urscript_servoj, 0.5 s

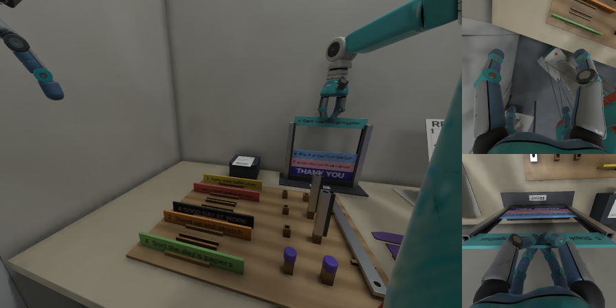R joints 57 111 -72 69 114 -83 -9, 302 -737 258, 2 0 -100, 95 -32 2, 6, tips 0 -9 123, 9 0 123, 0 10 123, -11 0 122. L joints 101 27 -65 86 -78 100 -8, 418 6 325, 0 0 -100, 0 -100 0, 126, tips 0 73 123, 73 0 123, 0 -73 123, -73 0 123. Torso joints 452. Base. Head -46 17. Camera 141 -67 310, 66 -68 -30, -72 -70 0
servoj([0.9885, 1.9311, -1.2491, 1.1998, 1.9858, -1.4408, -0.1562]) # right
rq_move(244) # right
set_thumb([0.000, -0.009, 0.123]) # right
set_index([0.009, 0.000, 0.123]) # right
set_middle([0.000, 0.010, 0.123]) # right
set_ring([-0.011, 0.000, 0.122]) # right
servoj([1.7621, 0.4757, -1.1297, 1.5090, -1.3663, 1.7492, -0.1396]) # left
rq_move(0) # left
set_thumb([0.000, 0.073, 0.123]) # left
set_index([0.073, 0.000, 0.123]) # left
set_middle([0.000, -0.073, 0.123]) # left
set_ring([-0.073, 0.000, 0.123]) # left
set_torso([0.452])
set_base([0.000, 0.000, 0.0000])
set_head([-0.8001, 0.3019])

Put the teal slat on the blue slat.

servoj([0.8919, 1.8912, -1.3169, 1.2401, 2.0246, -1.2703, -0.1478]) # right
rq_move(255) # right
set_thumb([0.000, 0.004, 0.114]) # right
set_index([-0.009, 0.000, 0.110]) # right
set_middle([0.000, -0.009, 0.111]) # right
set_ring([0.007, 0.000, 0.111]) # right
set_base([0.000, 0.000, 0.0003])
